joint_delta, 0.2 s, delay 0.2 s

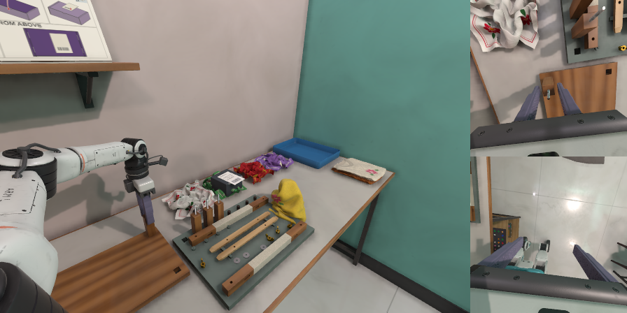R joints 135 32 -106 93 -52 98 -122, 416 -145 416, 0 0 -100, 0 -100 0, 128. L joints 101 89 -117 55 -80 77 -36, 305 735 103, 0 0 -100, -1 -100 0, 44. Torso joints 386. Base. Head 49 24. Camera 131 69 609, 60 69 -41, 75 -66 0

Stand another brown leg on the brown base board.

R500500500500500500500500 L550514573525423597523497 B500500500
